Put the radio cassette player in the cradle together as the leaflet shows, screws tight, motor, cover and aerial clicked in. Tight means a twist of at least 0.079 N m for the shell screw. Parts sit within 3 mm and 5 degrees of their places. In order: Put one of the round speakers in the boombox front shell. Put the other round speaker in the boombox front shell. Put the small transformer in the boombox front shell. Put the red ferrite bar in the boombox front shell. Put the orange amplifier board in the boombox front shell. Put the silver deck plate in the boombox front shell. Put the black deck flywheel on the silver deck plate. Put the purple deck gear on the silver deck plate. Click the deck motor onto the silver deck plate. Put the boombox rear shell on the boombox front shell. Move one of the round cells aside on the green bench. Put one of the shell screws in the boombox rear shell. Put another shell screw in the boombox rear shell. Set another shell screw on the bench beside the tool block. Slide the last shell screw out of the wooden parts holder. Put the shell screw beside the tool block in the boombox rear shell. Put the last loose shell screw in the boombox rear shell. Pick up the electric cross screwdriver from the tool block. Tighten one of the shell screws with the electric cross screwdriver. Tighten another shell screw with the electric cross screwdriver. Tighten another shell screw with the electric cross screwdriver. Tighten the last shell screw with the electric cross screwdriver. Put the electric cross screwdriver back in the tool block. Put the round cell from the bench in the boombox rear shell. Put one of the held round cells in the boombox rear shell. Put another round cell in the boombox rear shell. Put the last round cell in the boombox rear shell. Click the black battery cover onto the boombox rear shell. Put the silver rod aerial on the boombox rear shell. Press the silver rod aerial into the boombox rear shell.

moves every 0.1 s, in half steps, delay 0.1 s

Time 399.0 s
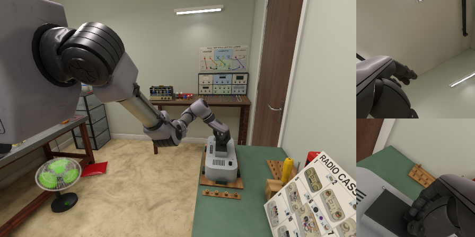C521 R549613464502600502598499482006t514540624i522561625m505561624r488543556l472540551e485566395 L346551438531516594501598482096t515512623i526395624m505394625r484394622l460398603e320557311

R499502498
R497498500
R498496501
R500494500
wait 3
R500498500
R500500500
hold
hold
R500500500t502517493i499491497m500492497
Rt500499500i500499500m500499500
Ri500501500m500501500
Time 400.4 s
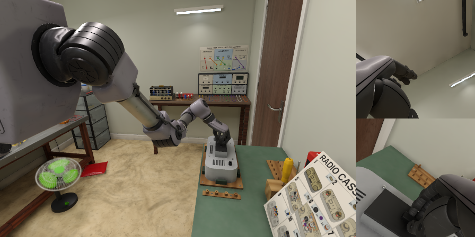C521 R549612464502600501598498482008t514539624i522562625m505562625r488543556l472540551e485566395 L346550438531517594501598482096t515512623i526395624m505394625r484394622l460398603e320557311

hold
Rt500501500i500501500m500501500
Rt500500499i500501500m500501500
Rt500495500i500505500m500505500
Rt500489500i501506500m500506500r500498505l500499504
Ri500504500m500504500r500499505
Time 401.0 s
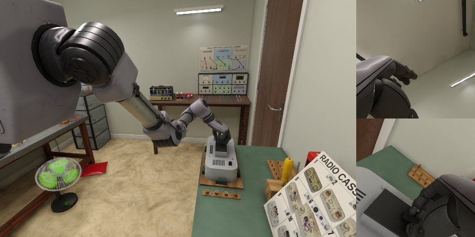C521 R549612464502600501598499482016t514535624i522566625m505566625r488543556l472540551e485566395 L346551438531517594501598482096t515512623i526395624m505394625r484394622l460398603e320557311

Rt501495500i500501500m500501500r500499505l500499504
Ri500498500m500498500r500499505l500499504
Ri500497500r500499505l500499504
Ri500497500m500497500l500499503
Rl500499502
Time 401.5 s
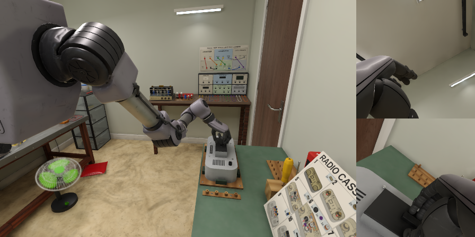C521 R549612464502600501598499482023t515528624i522566625m505566625r489540566l473538559e485566395 L346551438531517594501598482096t515512623i526395624m505394625r484394622l460398603e320557311

hold
R500494500
R500482500
R500476500
R500478500
R500484500
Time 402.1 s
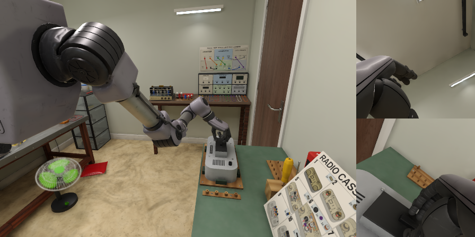C521 R549609464502600501598499482023t515528624i522565625m505565625r489540566l473538559e486566395 L346551438531517594501598482096t515512623i526395624m505394625r484394622l460398603e320557311

hold
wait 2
Rt500499501i500502501
Rt499491502i501512503m500493496
Rt499477502i502525502m500479476
Rt500467499i503532499m500478459
